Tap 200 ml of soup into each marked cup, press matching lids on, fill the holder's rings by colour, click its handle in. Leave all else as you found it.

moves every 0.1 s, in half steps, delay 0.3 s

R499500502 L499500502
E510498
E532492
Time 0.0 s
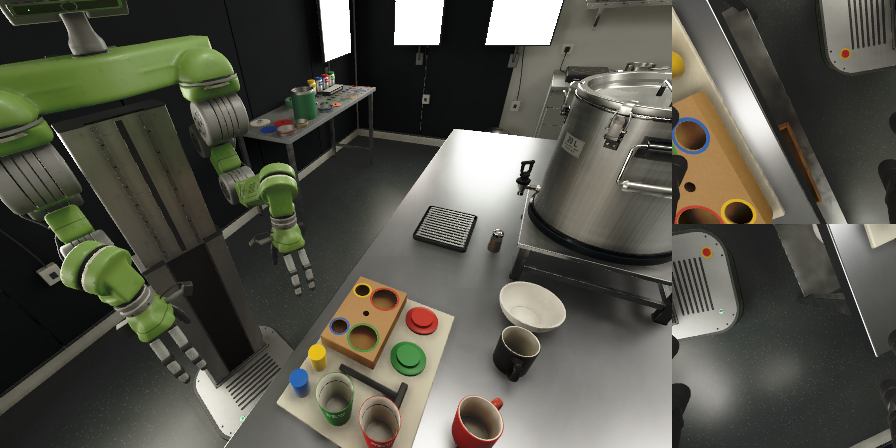C537 R407643340519598502558490419126t518426647i518574647m482574647r482426647e342614385 L459643390497599489446508584126t518574647i518426647m482426647r482574647e417610452

E556486
E566484
E553488
hold
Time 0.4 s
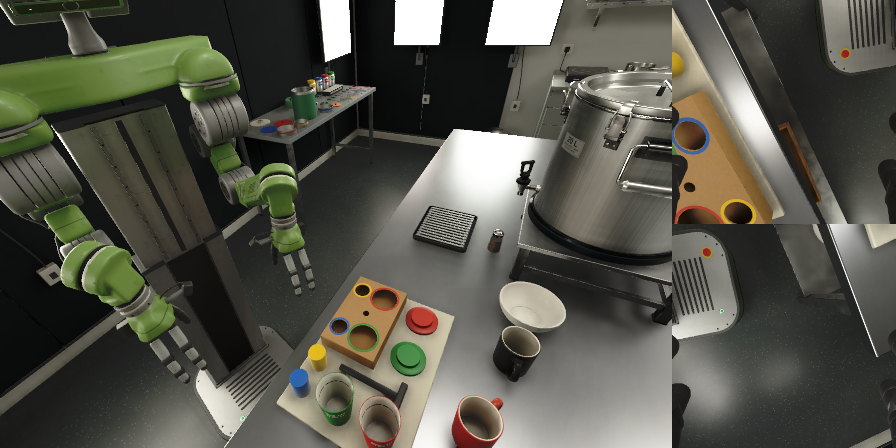C537 R407643340519598502558490419126t518426647i518574647m482574647r482426647e342614385 L459643390497599489446508584126t518574647i518426647m482426647r482574647e416610452

hold
hold
hold
hold
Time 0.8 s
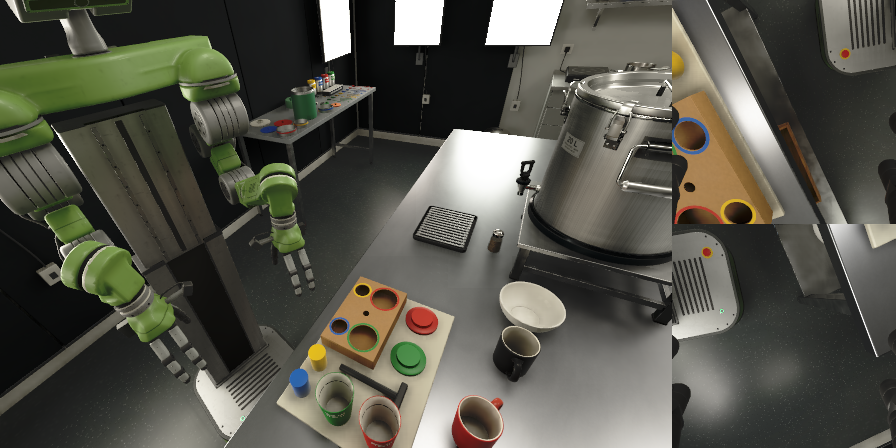C537 R407643340519598502558490419126t518426647i518574647m482574647r482426647e342614385 L459643390497599489446508584126t518574647i518426647m482426647r482574647e416610452

hold
R501488494493498500500 L514498502500502493500
R500478487484494502500 L532498503501506484500e505516494
R502466479474492505500 L551496505501508474500
R503458473468490507500 L564492502502510469500
R503456470466488505500 L571488502504512465500
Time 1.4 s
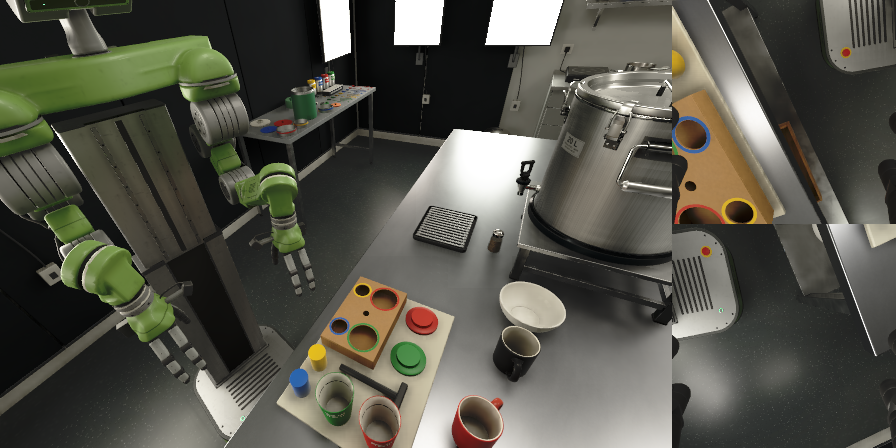C537 R407642339519598499559488420126t518426647i518574647m482574647r482426647e342613385 L461643390500599489447510584126t518574647i518426647m482426647r482574647e417611452

R502458469465488506500 L571486502503512463500
R502458469465488506500 L571480502503510463500
R502460469465488506500 L568474502503510463500
R502460469465488506500 L567470500503510463500
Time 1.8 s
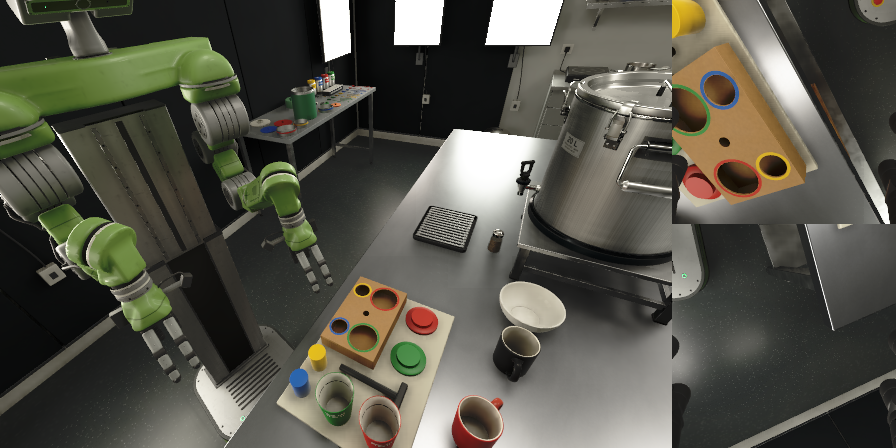C537 R408633332516596478566473430126t518426647i518574647m482574647r482426647e342611384 L476641390522597490458519589126t518574647i518426647m482426647r482574647e419616450

R501462472465488506500 L566466498503510463500
R501464472465488506500 L565462497503510463500
R502466469465488506500 L562458496503510463500
R502466469464490505500 L558454497504510462500
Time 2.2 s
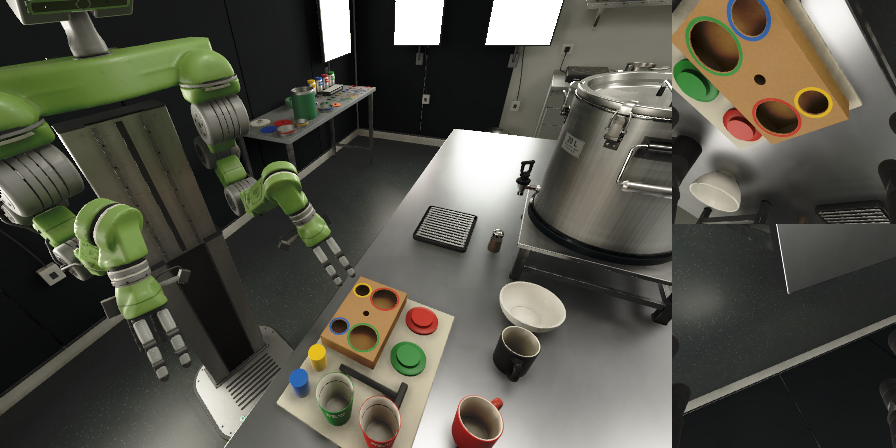C537 R408624325515588455573460446126t518426647i518574647m482574647r482426647e342612383 L492635390546588489471527592126t518574647i518426647m482426647r482574647e420619448

R500468470465490506500 L555450497504508462500
R500470470465488506500e496506501 L551448495504508465500e504504495
R502470469465488506500 L548444494504508465500
R500472470465486506500 L545440494504508462500
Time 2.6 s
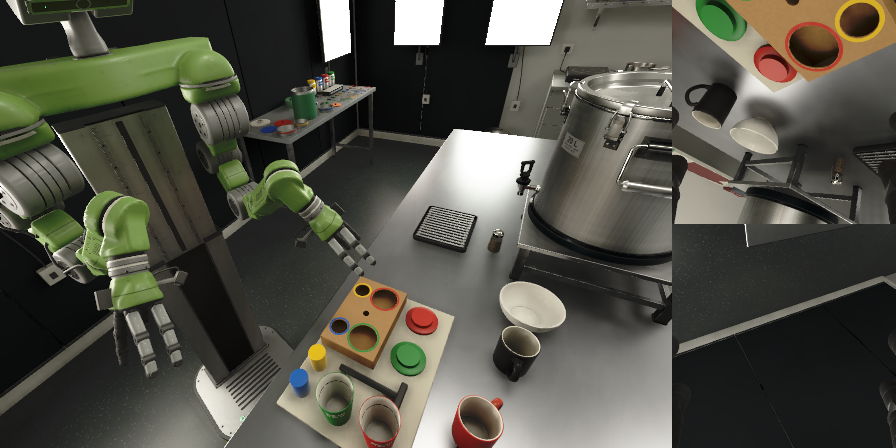C537 R409616317516574434579451464126t518426647i518574647m482574647r482426647e340614383 L506626389567573487485530594126t518574647i518426647m482426647r482574647e422622446

R499472468465488506500 L542438493504508462500
R499474468465488506500 L538436494505508464500
R502476469463488507500 L532434493505508464500
R502476469465488506500 L528432494504508462500
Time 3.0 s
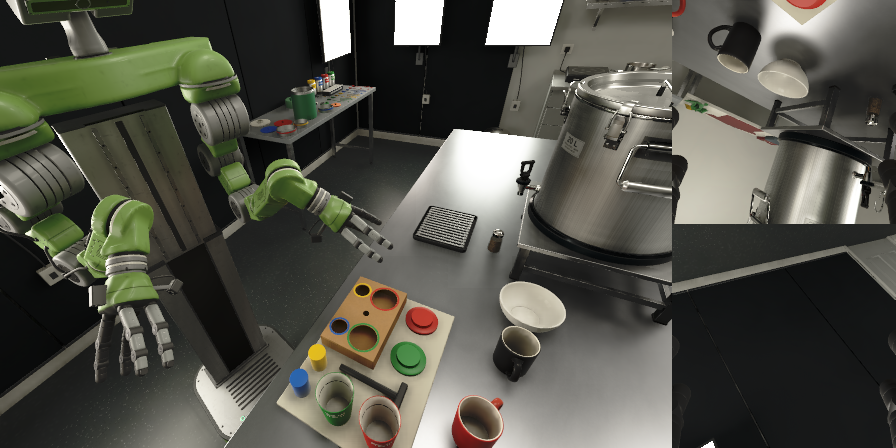C537 R409610310520556419585449485126t518426647i518574647m482574647r482426647e337618384 L517613388583554485499529596126t518574647i518426647m482426647r482574647e423623444

R499476468464488505500 L525432494504506462500
R499480468465486506500 L520430493505506464500
R501480467465486506500 L514428492505506464500
R501480467465488506500 L511426492505506464500
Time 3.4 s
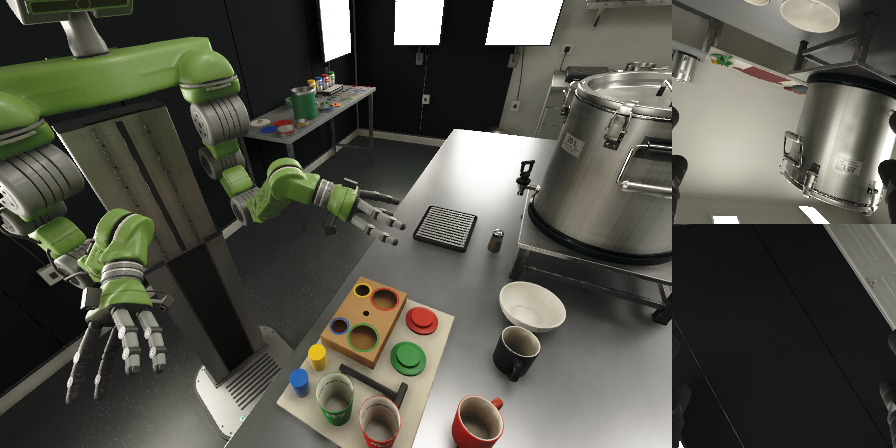C537 R410604302525534410587452506126t518426647i518574647m482574647r482426647e333622387 L525598386593530481512523596126t518574647i518426647m482426647r482574647e425625443

R499482468465488506500 L507428492505506464500e502500499
R501484467463486507500 L502428493505506464500
R499484468465486506500 L498428491505506464500
R498486474472490506500 L493428490505506464500
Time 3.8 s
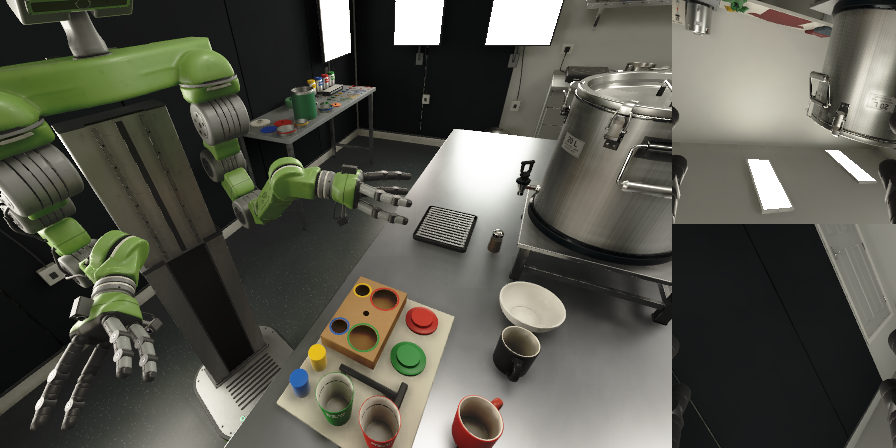C537 R411599295533512406588460526126t518426647i518574647m482574647r482426647e331625391 L528582384597506478521515597126t518574647i518426647m482426647r482574647e426626442

R499490481480492503500 L488430491507504462500
R500494490488496501500 L484432492507504462500
L481434491507504465500
L482448493506504471500
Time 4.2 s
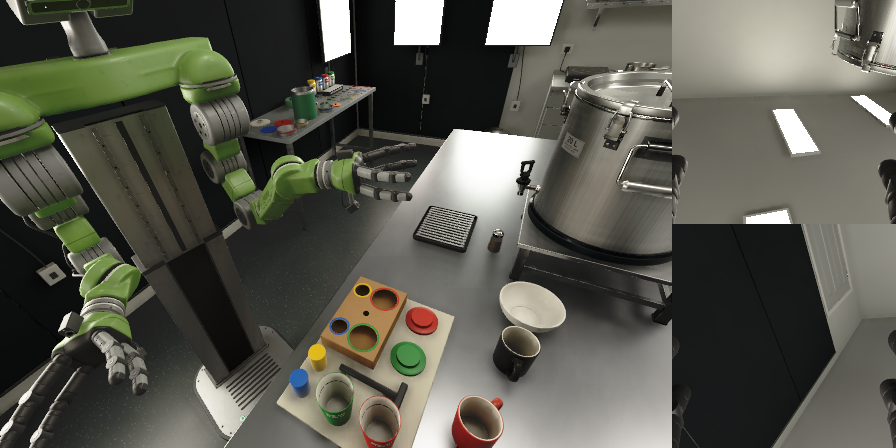C537 R411596288541493409587472541126t518426647i518574647m482574647r482426647e333627395 L528566381595481473528504596126t518574647i518426647m482426647r482574647e427626441

R498498504 L485462496503502478500
L490480500
hold
L498498501
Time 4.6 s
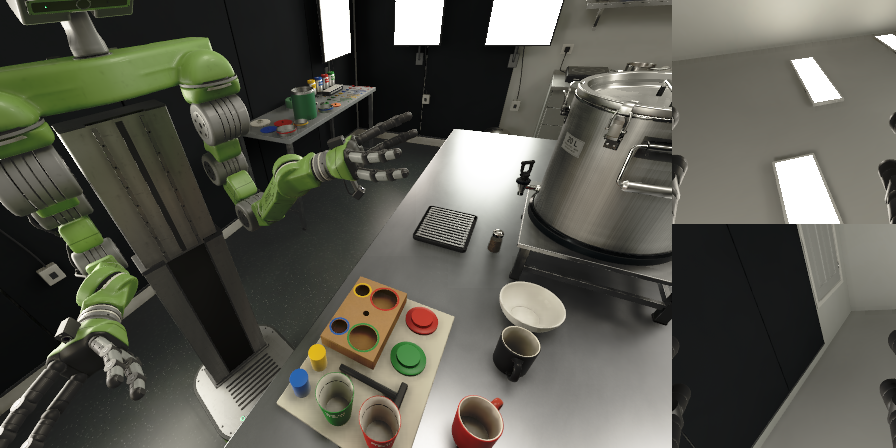C537 R411595287542490410586474543126t518426647i518574647m482574647r482426647e333627395 L524553379587461470529492595126t518574647i518426647m482426647r482574647e428627440

hold
hold
hold
L497498502
R497498502
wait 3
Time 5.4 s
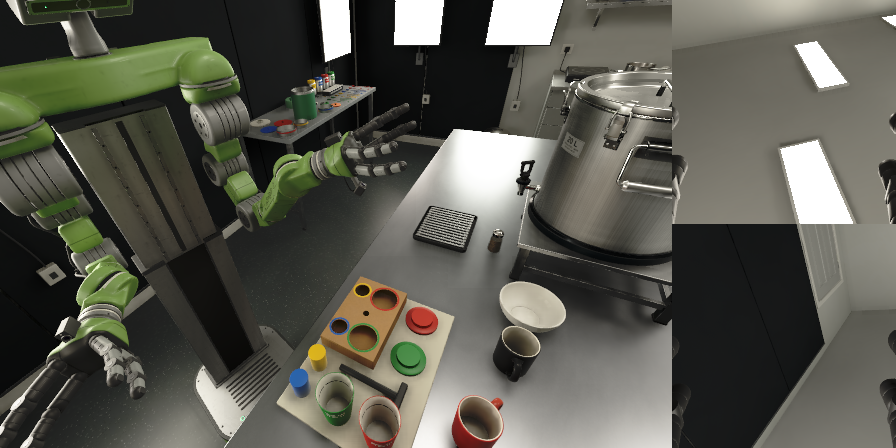C537 R411595287542490410586474543126t518426647i518574647m482574647r482426647e333627395 L524551379586458470529491595126t518574647i518426647m482426647r482574647e429627439

L498498504502500499500
L495494504505498494500
L491486504513492488500
L486476505523486481500
L481468504531480472500
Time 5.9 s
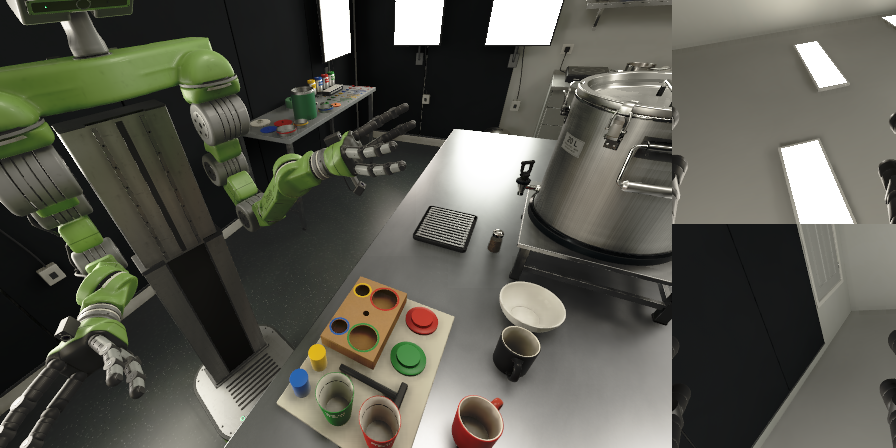C537 R411595287542490410586474543126t518426647i518574647m482574647r482426647e333627395 L524551379585458469529490595126t518574647i518426647m482426647r482574647e428627440

R498498501 L474460502540476463500
L467452499549468456500
L459450498558460447500
L450448490566452441500
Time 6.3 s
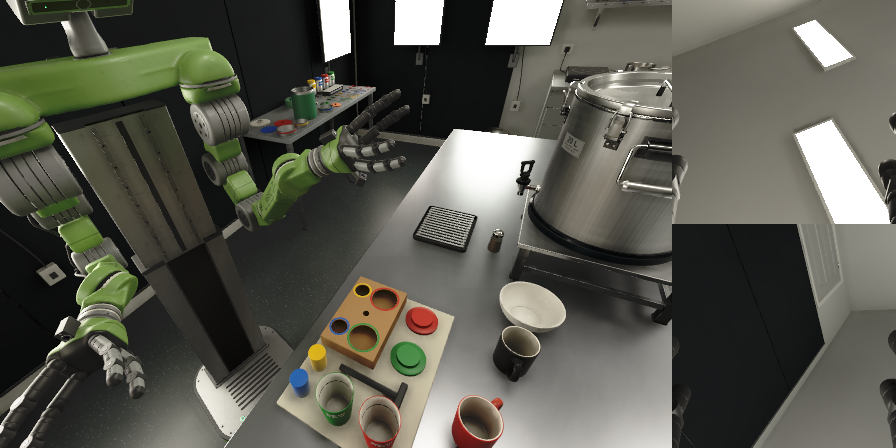C537 R411595287542490410586474543126t518426647i518574647m482574647r482426647e333627395 L520545380581450470514468594126t518574647i518426647m482426647r482574647e428627440

L442450483570446436500e500500497
L437454475575440430500e502502496
L433462467580432423500e502502499
L431472457582426416500
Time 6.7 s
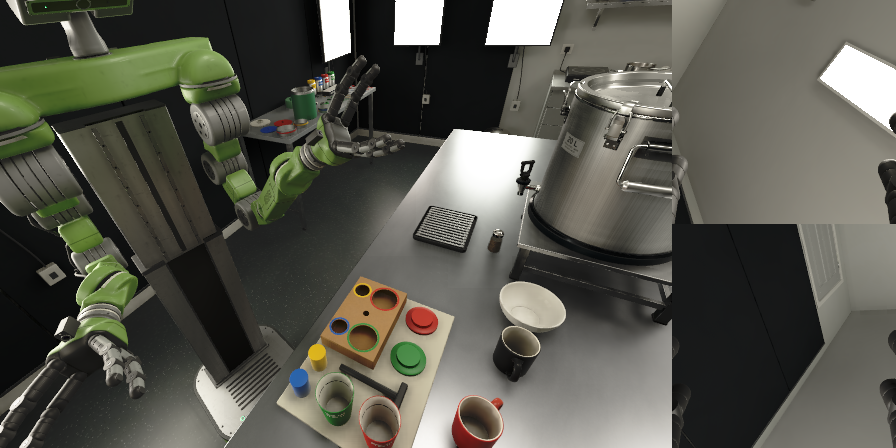C537 R411595287542490410586474543126t518426647i518574647m482574647r482426647e333627395 L511534378567434467466433566126t518574647i518426647m482426647r482574647e428626440

L431486447584420412500
L431502437589416404500e502500499
L433522423594418395500e502498499
L444546417593438404500e505496496
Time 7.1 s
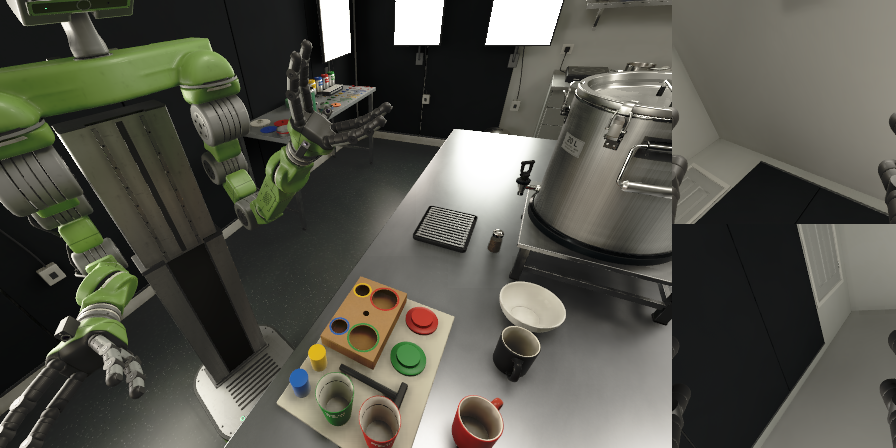C537 R411595287542490410586474543126t518426647i518574647m482574647r482426647e333627395 L496527369546424453413452493126t518574647i518426647m482426647r482574647e428626440

L462568421582472436500e508498494
L484580438568500484500e510496493
L503580458554510519500e511494492
L518578477543506538500e510492493
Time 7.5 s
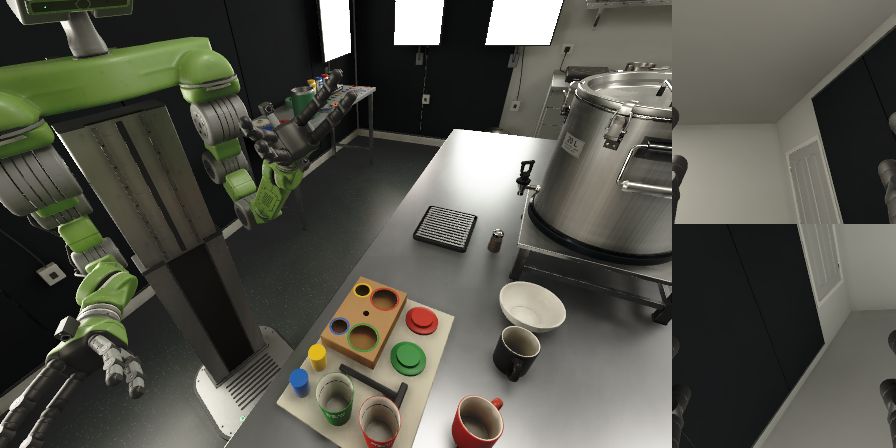C537 R411595287542490410586474543126t518426647i518574647m482574647r482426647e333627395 L482534351527440425428539443126t518574647i518426647m482426647r482574647e428625439

L526576491537498547500e508492494
L532574503534492549500e508492494
L538570517530484547500e508492494
L542566526526478545500e508494494
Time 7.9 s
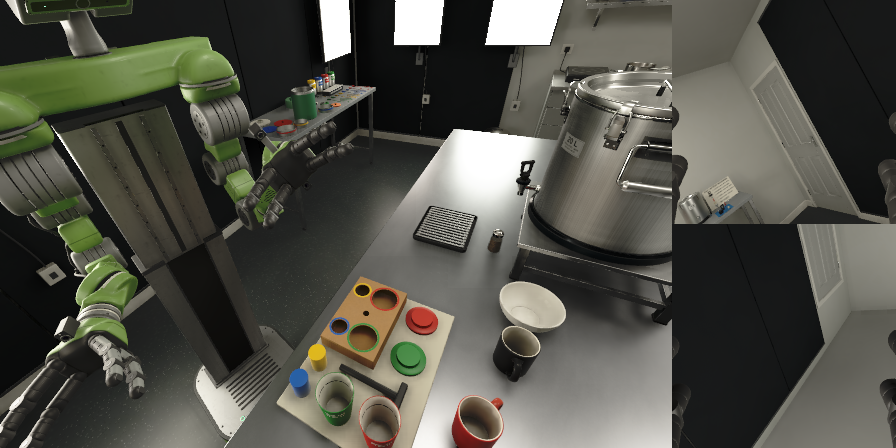C537 R411595287542490410586474543126t518426647i518574647m482574647r482426647e333627395 L484553342530477407419546463126t518574647i518426647m482426647r482574647e430624438

L543558535522472543500e508494494
L541552542517470540500e505492494
Re500502500 L537544543513468535500e503492498
L532538543510470530500e505496496
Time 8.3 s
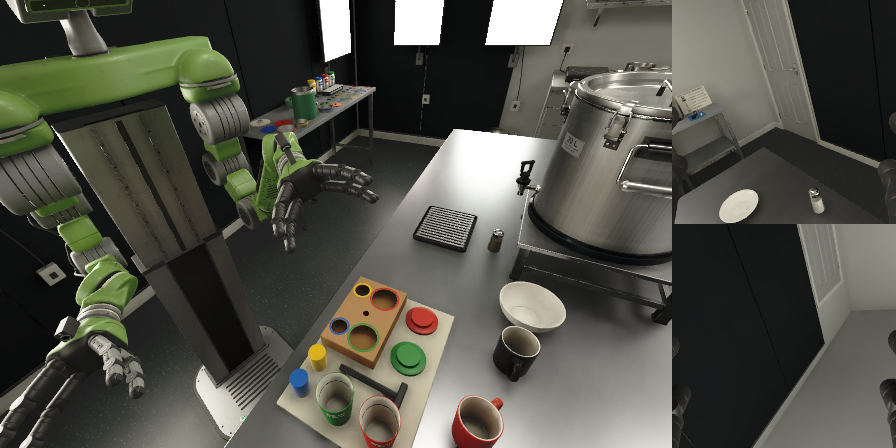C537 R411595287542490410586474543126t518426647i518574647m482574647r482426647e333627395 L493569346544508411412524459126t518574647i518426647m482426647r482574647e431623437

L527530543506472525500e506498495
L523522538505474521500
L517516532505478516500
L511512524503484510500
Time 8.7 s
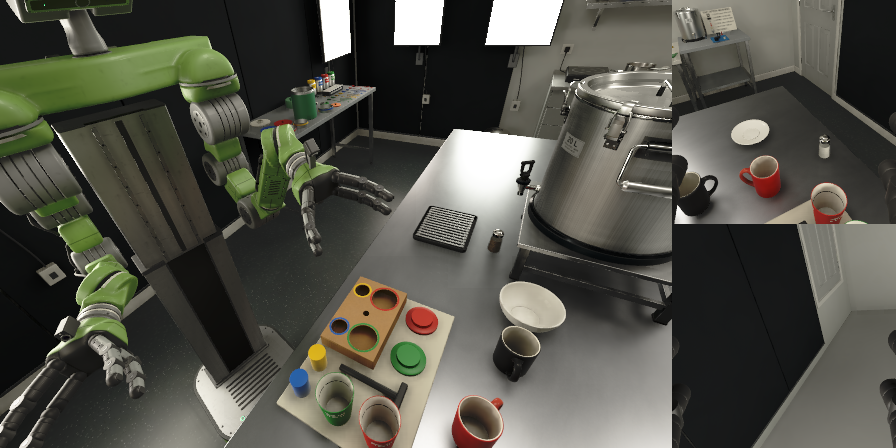C537 R411595287542490410586474543126t518426647i518574647m482574647r482426647e333627395 L502579356558528424419507441126t518574647i518426647m482426647r482574647e432622436

L506506515502490506500
L502500509
hold
L498500501
